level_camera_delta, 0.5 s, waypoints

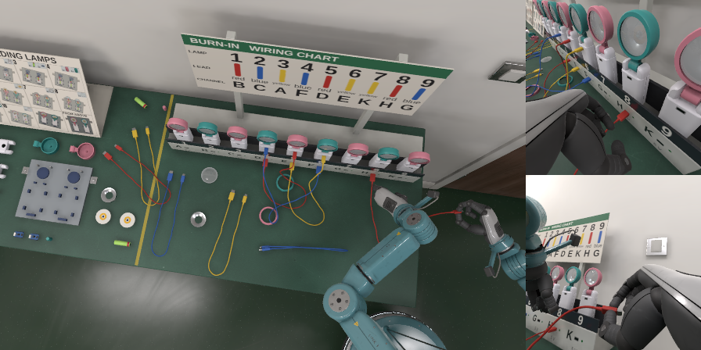R 573 1211 200, -73 49 48, 0 -70 72, 0, tips 18 35 106, 19 54 108, 7 44 68. L 403 1259 261, 39 84 37, 87 -22 -43, 11, tips 17 -28 106, 18 -64 108, 7 -43 74. Base. Camera 1357, 1 97 24, 100 -1 0

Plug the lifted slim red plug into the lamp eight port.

R500500500t500502500i500498499m500500500 L563458476481548470498t500498500i500500501m500500500 B500500500
